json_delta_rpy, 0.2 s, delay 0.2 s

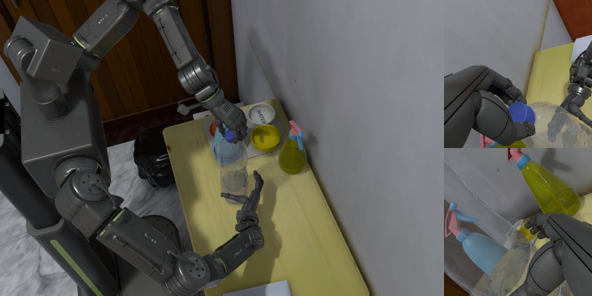R 467 -76 801, -36 93 -5, 93 36 -4, 81, tips 13 -25 94, 18 104 95, 4 104 96, -11 104 93, -24 99 77. L 460 -76 1043, 0 0 -100, -67 74 0, 24, tips 12 -20 105, 18 -55 105, 4 -58 105, -10 -50 101, -23 -52 92. Base. Camera 316 -849 2083, 9 58 -81, 96 -26 -8

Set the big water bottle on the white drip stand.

{"right": {"position": {"x": 9.4, "y": -23.3, "z": 4.7}}, "left": {"grip": 0.13, "thumb": {"thumb_x": -1.6, "thumb_y": 10.6, "thumb_z": 7.1}, "index": {"index_x": 0.1, "index_y": -5.6, "index_z": 3.1}, "middle": {"middle_x": -0.3, "middle_y": -2.4, "middle_z": 1.7}, "ring": {"ring_x": -0.7, "ring_y": -2.4, "ring_z": 0.4}}}
